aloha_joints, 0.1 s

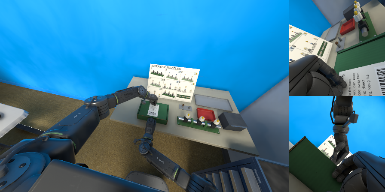R joints 14 2 -70 69 -81 -65 108, 477 57 40, 77 -1 -64, 64 0 77, 26, tips 13 20 104, 18 58 105, 3 59 105, -11 59 102, -24 61 91. L joints 61 19 -80 50 104 -39 -49, 618 49 82, -1 -12 -99, -49 86 -11, 0, tips 12 -39 100, 21 -42 106, 3 -40 104, -11 -42 102, -23 -44 92. Torso joints 831. Base. Camera 131 18 701, 66 15 -73, 22 -98 0
[1.057, 0.327, -1.402, 0.865, 1.821, -0.688, -0.855, 0.00, 0.012, -0.039, 0.100, 0.021, -0.042, 0.106, 0.003, -0.040, 0.104, -0.011, -0.042, 0.102, -0.023, -0.044, 0.092, 0.245, 0.037, -1.214, 1.197, -1.417, -1.138, 1.892, 0.33, 0.013, 0.020, 0.104, 0.018, 0.058, 0.105, 0.003, 0.059, 0.105, -0.011, 0.059, 0.102, -0.024, 0.061, 0.091, 0.831, 0.000, 0.000, 0.000]

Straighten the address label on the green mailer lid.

[1.048, 0.388, -1.442, 0.997, 1.769, -0.642, -0.752, 0.00, 0.010, -0.036, 0.101, 0.020, -0.042, 0.106, 0.003, -0.043, 0.106, -0.011, -0.043, 0.102, -0.023, -0.044, 0.092, 0.249, 0.032, -1.209, 1.186, -1.409, -1.131, 1.895, 0.34, 0.013, 0.019, 0.105, 0.017, 0.059, 0.105, 0.003, 0.059, 0.105, -0.011, 0.059, 0.102, -0.023, 0.061, 0.091, 0.830, 0.000, 0.000, 0.000]
